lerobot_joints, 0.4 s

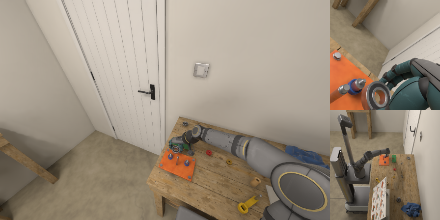R joints 24 28 61 110 9 32 -61, 394 282 76, 1 0 -100, 13 99 0, 40, tips 14 12 105, 20 65 105, 5 64 105. Torso joints 477. Base. Camera 20 193 644, 74 31 -60, 39 -92 0
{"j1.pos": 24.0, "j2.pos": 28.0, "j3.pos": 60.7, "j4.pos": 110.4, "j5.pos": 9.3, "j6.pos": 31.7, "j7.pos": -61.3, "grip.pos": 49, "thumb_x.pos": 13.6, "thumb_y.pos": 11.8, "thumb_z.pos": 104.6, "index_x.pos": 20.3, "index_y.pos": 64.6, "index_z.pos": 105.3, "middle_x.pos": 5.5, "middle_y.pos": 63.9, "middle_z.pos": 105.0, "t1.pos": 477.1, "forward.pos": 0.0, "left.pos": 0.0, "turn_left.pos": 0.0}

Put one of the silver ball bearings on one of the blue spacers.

{"j1.pos": 20.1, "j2.pos": 31.3, "j3.pos": 60.8, "j4.pos": 111.8, "j5.pos": 7.1, "j6.pos": 30.7, "j7.pos": -63.6, "grip.pos": 31, "thumb_x.pos": 15.6, "thumb_y.pos": 32.9, "thumb_z.pos": 100.5, "index_x.pos": 19.0, "index_y.pos": 52.9, "index_z.pos": 103.3, "middle_x.pos": 5.2, "middle_y.pos": 53.5, "middle_z.pos": 102.1, "t1.pos": 477.2, "forward.pos": 0.1, "left.pos": 0.1, "turn_left.pos": 0.0}
